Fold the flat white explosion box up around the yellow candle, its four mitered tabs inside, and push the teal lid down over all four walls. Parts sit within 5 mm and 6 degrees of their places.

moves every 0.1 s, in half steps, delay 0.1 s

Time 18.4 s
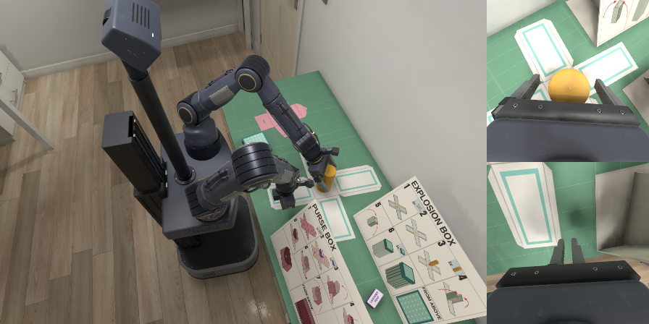C557 R523769370501600495518495402014e497644342 L572765398553582478462500408110e496658436

L474462509
L465452516500498502500
L456450520501496504500
L451460525502492509500e469468545
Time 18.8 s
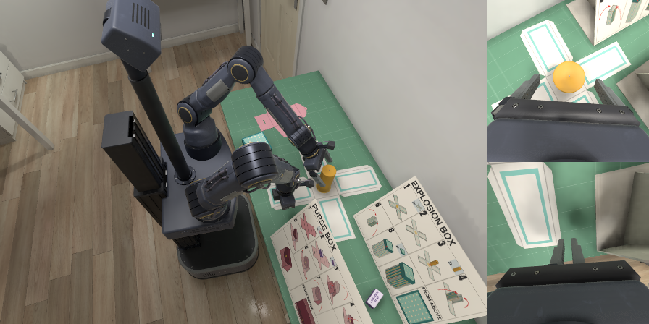C557 R523769370501600495518495402014e497644342 L565756401552583479463500407110e489650441

L446474531503486517500e475476546
R502500500 L444494539504478523500e485484536
R506504501 L439510542505474529500e493492525
R512510500 L439520546506470532500
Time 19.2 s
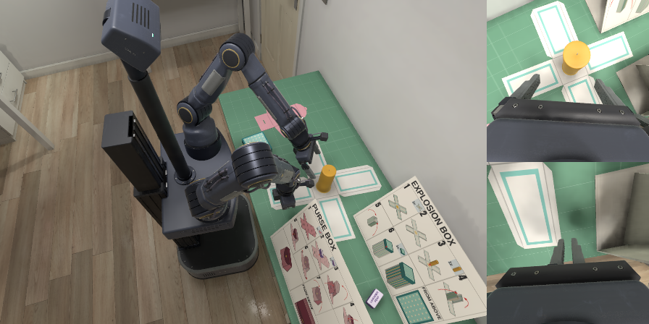C557 R523770370501600495518495402014e497644342 L555753407544589487474498403110e485646448

R518516501 L436524547506470534500
R524520500 L439530544506470532500
R530526502 L441542542504472531500
R532528502 L444556539505474527500
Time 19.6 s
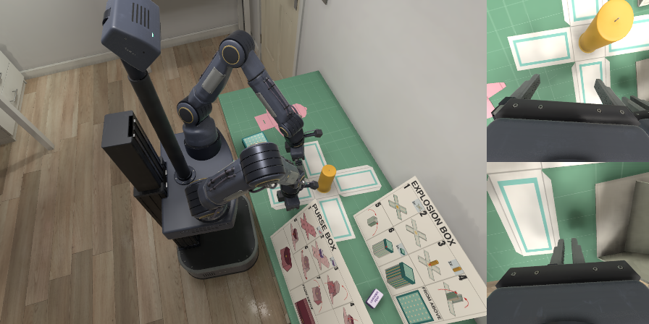C557 R528774370501600495518495402014e501646344 L542759417523597498497499400110e485646451

R532528502 L444570537505476525500
R531526500 L449574533504480521500
R529524499 L458570529503484517500
R520518502 L467554522502488513500
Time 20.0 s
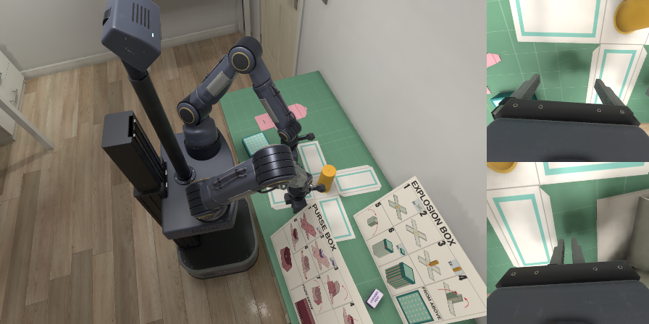C557 R535780370501600495518495402014e509652346 L532774424506600504513503401110e491651450

R512512500 L477538516502492511500
R506506501 L486522510501496506500
R502502500
hold
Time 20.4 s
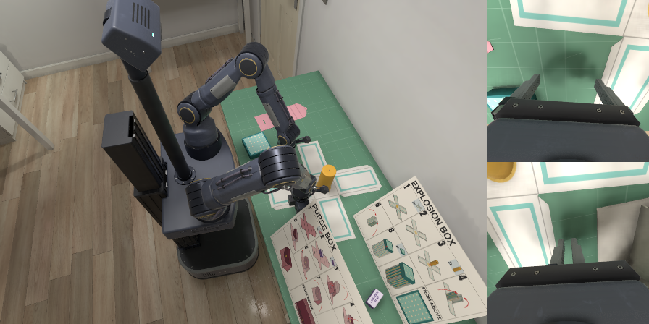C557 R538782370501600495518495402014e512654347 L528782427499600505518505402110e496656449

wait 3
R498496502
L498500500
hold
R498498502
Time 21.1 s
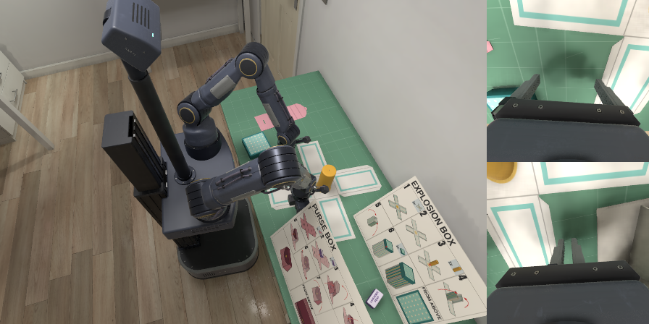C557 R538782370501600495518495402014e512654347 L528782427499600505518505402110e496656448

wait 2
R498510502 L498508498
R499520504 L499518496
R499524506 L501522496
R497518506 L501516496
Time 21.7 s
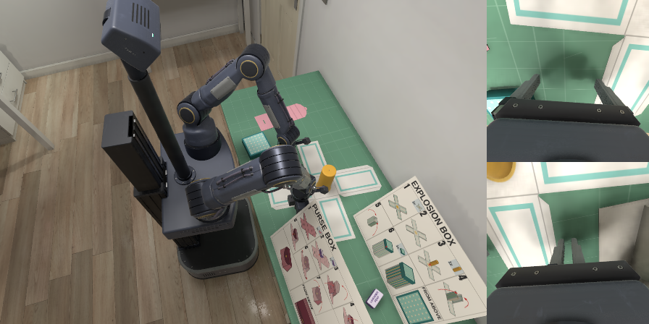C557 R538785371501600495518495402014e514656349 L528784426499600505518505402110e498658447

R497510508500500500500 L499510494
R496502509 L499502492
R496500509 L500500490
R497500508 L499500492
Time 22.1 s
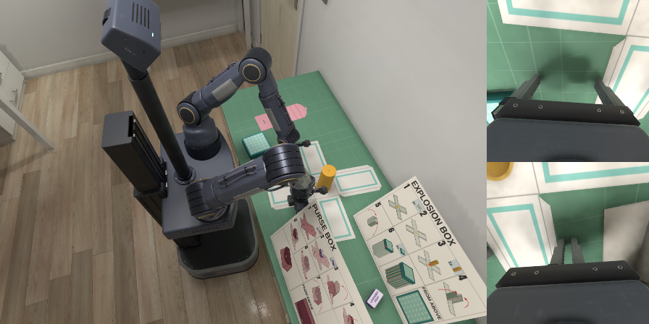C557 R538787372501600495518495402013e515657350 L528786425499600505518505402109e499659445

L499496494
L499492496
L499490496
L499488494
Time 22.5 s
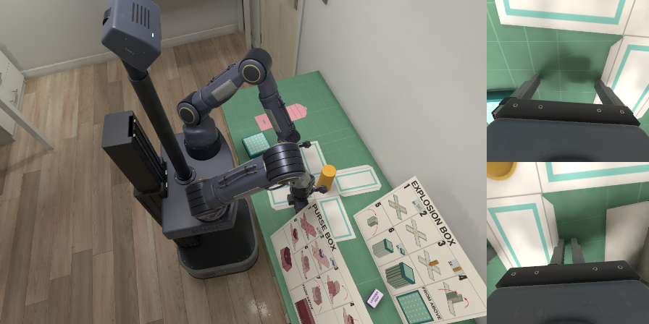C557 R538787373501600495518494402013e515657351 L528785424499600506518506402109e498659445

L499488492
L500488490
L501492486
L501496482
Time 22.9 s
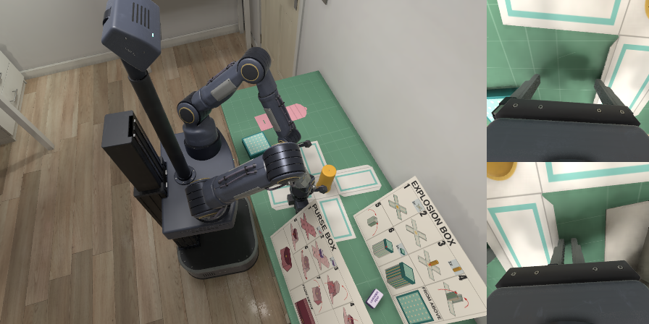C557 R538787373501600495518494402013e515657351 L529783423499600506518506402109e497658445

L502500478
L501504484
L499504508
L493504527
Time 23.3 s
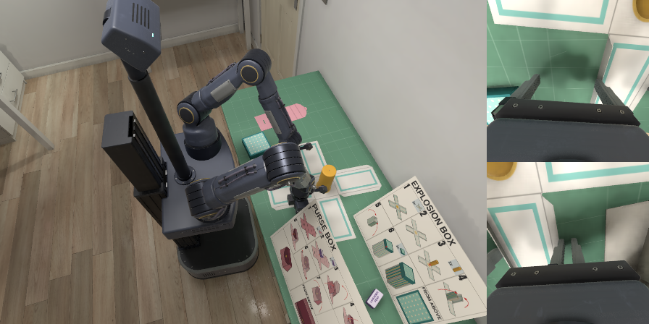C557 R538787373501600495518495402013e515657351 L529784419499600505518505402109e498658443

L493508527
L496510509
L499508494
L501504486
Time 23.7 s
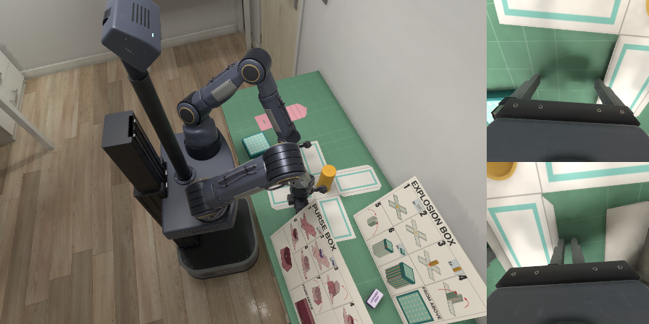C557 R538787373501600495518495402013e515657351 L529786423499600505518505402110e499659444

R497500504 L500500490
R497500506 L499500496
R497496508
R497494508
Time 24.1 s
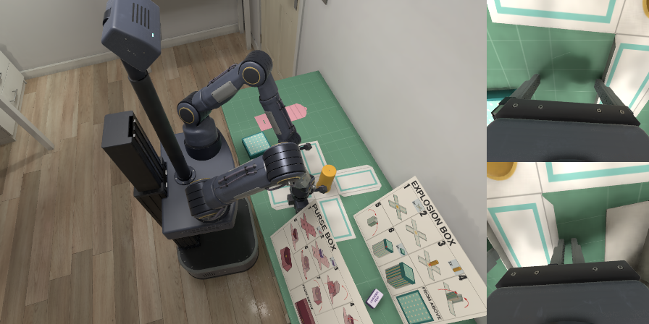C557 R538787373501600495518495402013e515657351 L529786421499600505518505402109e499660443

R499490508
R499488508
R498486510
R498488512
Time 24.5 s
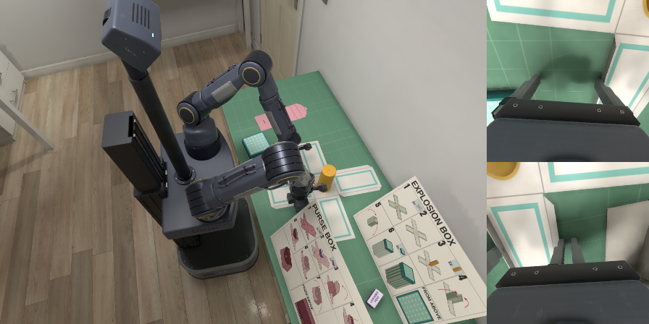C557 R538785374501600494518494402013e514656351 L529786421499600505518505402109e499660443

R495492513
R495496517
R494500523
R494504519
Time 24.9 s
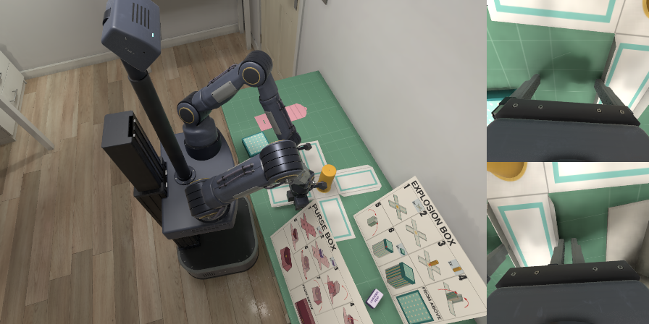C557 R537784375501600494518494402013e513655351 L529786421499600505518506402109e499660443

R501504496
R504504476
R502508476
R498512491
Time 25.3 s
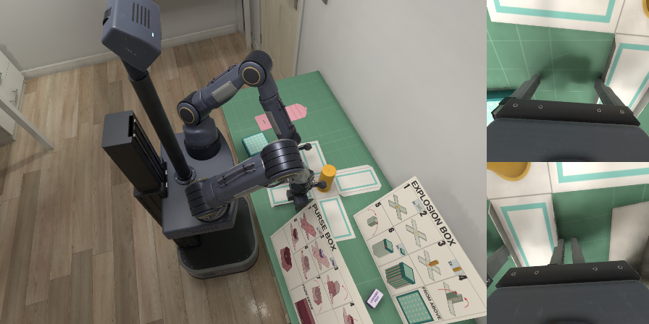C557 R538785375501600495518495402014e514656352 L529786421499600505518505402109e499660443

R496510509 L500498500
R496502520 L500498498
R495500515
hold
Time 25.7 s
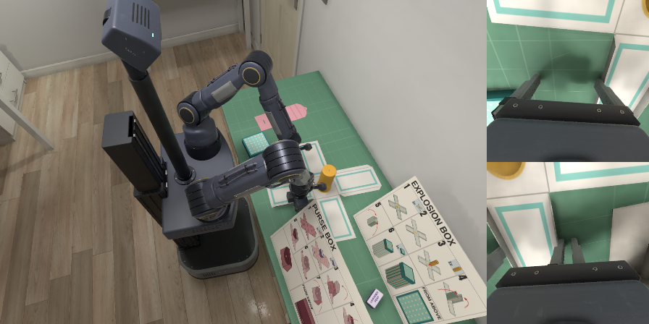C557 R537787376501600495518495402013e515657354 L529786421499600505518505402109e499660443

hold
R496500509 L497498504
R495500517 L496498511
R493500527 L494498523
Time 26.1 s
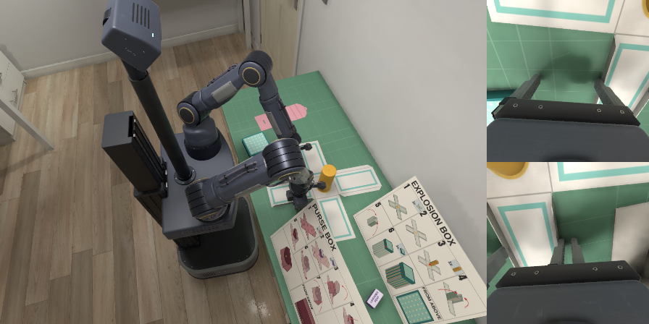C557 R537787377501600494518494402013e515657355 L529786422499600506518506402109e499659443

R491500537 L490500531
R490500543 L489500537
R492500545 L489500539
R492500545e504508521 L490498541
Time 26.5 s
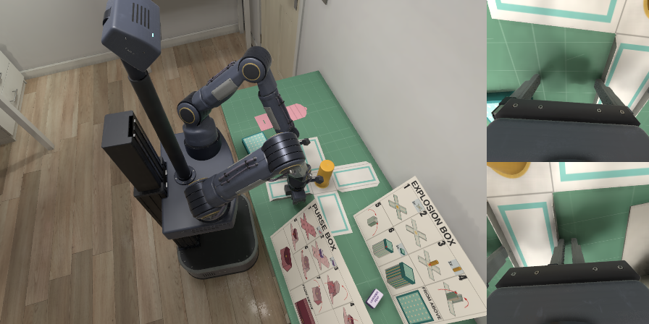C557 R535787385501600494518494402013e515658360 L528786429499600505518505402109e498658448

R491500547 L490498541
R490500545 L488500541
R490500545 L488500541
R490500545 L488498541
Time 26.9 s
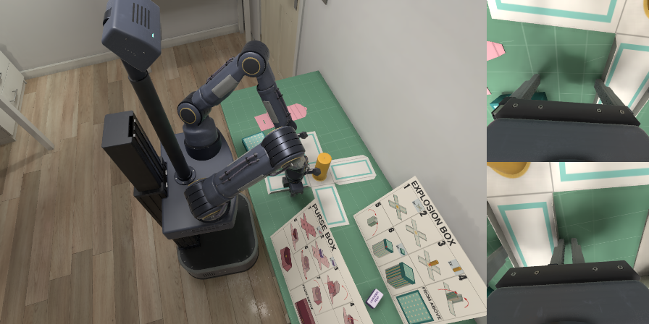C557 R534787393501600494518494402013e516658364 L526786437499600505518505402109e497657452

R491500547 L488498541
R492500545 L491498539
R492500541 L490500535e498498532
R494500531 L491500525e499500526
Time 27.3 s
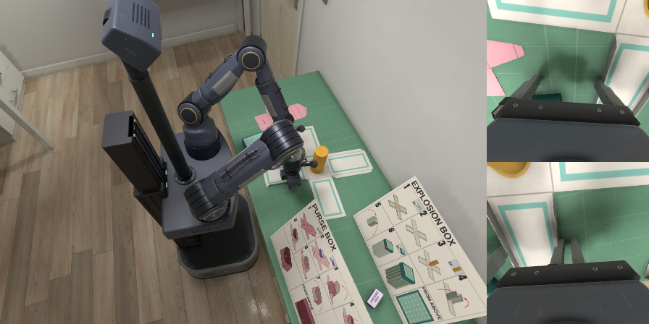C557 R532787402501600494518494402013e515660371 L524786447499600505518506402109e496656459

R494500521 L493500517
R496500511
hold
hold
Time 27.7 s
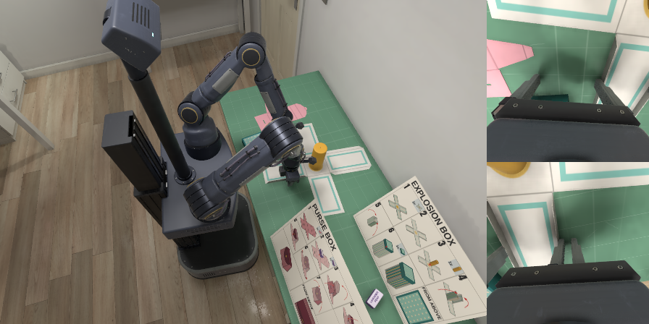C557 R532787404501600494518494402013e515660373 L524786449499600505518505402109e496656461

R503496486502502500540 L498500500
R506494469502502498540 L500500500500502500500
R506496456502502498540
R504498454502502500540
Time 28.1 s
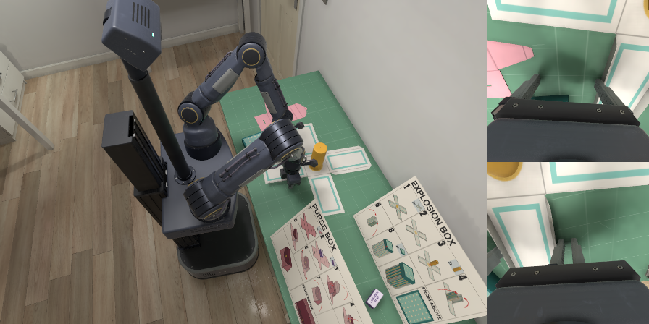C557 R533786399501600495517495402024e515658369 L524786449499600505517505402110e496656461

R506498456500500500540
R505498464500500500540
R502498480500500500540
R499498492500500500540
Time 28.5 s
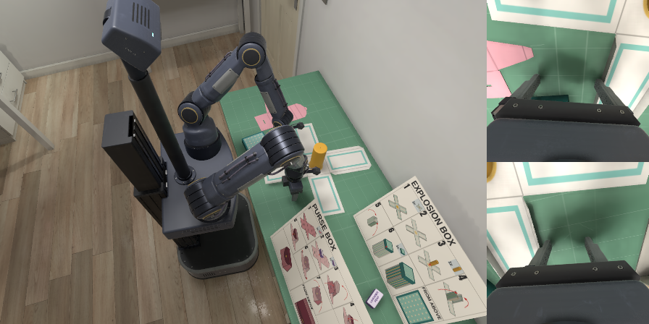C557 R534786392501600496516496401081e515658363 L524786449499600505517505402109e496656461

R497500504500500500529
R497502508
R497502508
R497500508 L499500496
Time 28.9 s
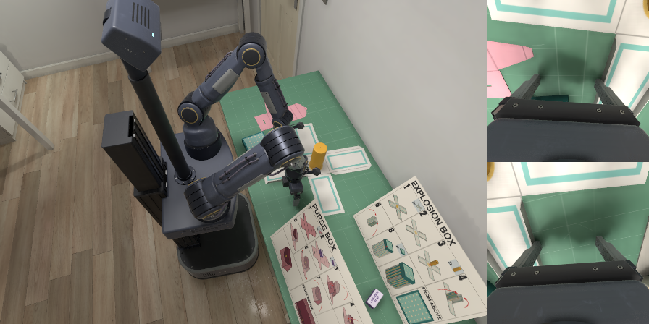C557 R534786392501600496516496401110e515658364 L524786449499600505517505402109e496656461

hold
hold
hold
R497492506 L498492498
R499482504 L498482498498502502500
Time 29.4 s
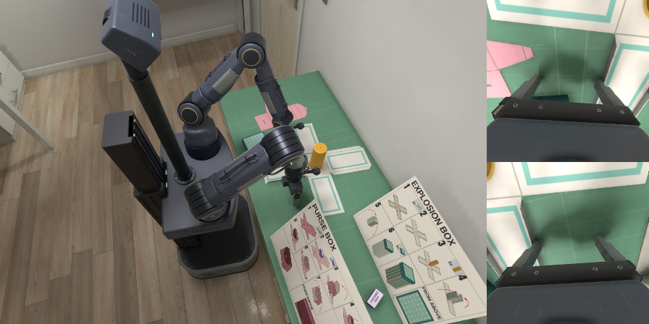C557 R534786393501600496516495401109e515658364 L524786449499600506517506402109e496656461

R501470504501500506500 L503470496497502508500
R505464507499500516500 L507462497495500515500
R511458506499500526500 L513458498493500525500
R515454507498500532500 L516454499490500531500
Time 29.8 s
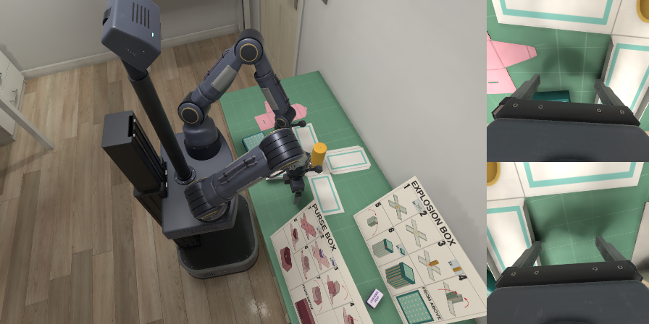C557 R535780393493600494517495402109e515658357 L525780449491599504516506402109e494655468

R521454508497500536500 L522454500490500535500
R524456511499502538500 L526456501489498537500
R531460510499502540500 L532460502489498539500
R535464510499502538500 L536464503489498539500
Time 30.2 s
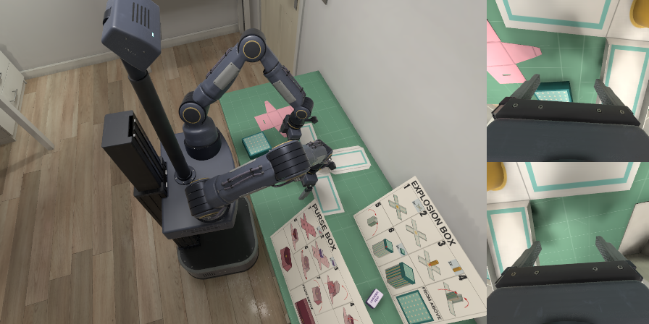C557 R539772393470595492517497402109e520662355 L529772450469595499515504401109e497660472

R539470511497502538500 L540470503489498537500
R538476513497502536500 L542476504490498535500
R540482514497502536500 L542480504492498533500
R537486511498502532500 L538486501492498531500
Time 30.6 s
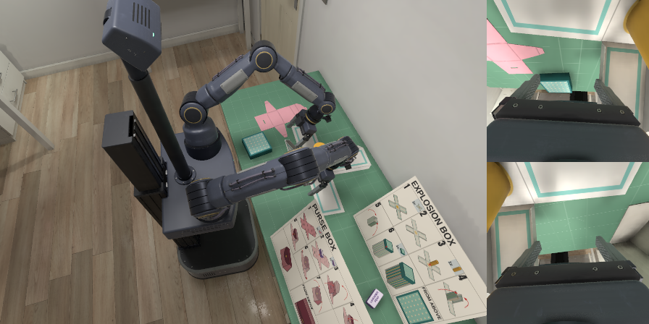C557 R549765395443581490517499401110e530679360 L539765452442581492515502401109e510677471

R529490509497502526500 L531490500493498525500
R521494508498502520500 L522494500494498519500
R510496500 L509496506496498509500
R506496491 L502496513498498502500
